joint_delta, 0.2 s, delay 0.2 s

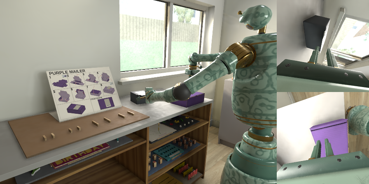R joints 92 15 -88 66 116 -105 -10, 591 -86 145, 3 0 -100, -100 -7 -3, 14. L joints 44 44 -49 66 -16 19 -29, 682 313 90, 87 -46 -17, 15 -7 99, 26. Torso joints 307. Base. Camera -396 1175 440, 79 -57 -23, -59 -81 1

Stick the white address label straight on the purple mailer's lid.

R500500500500500500501500 L508426543398480575425500 B500500500
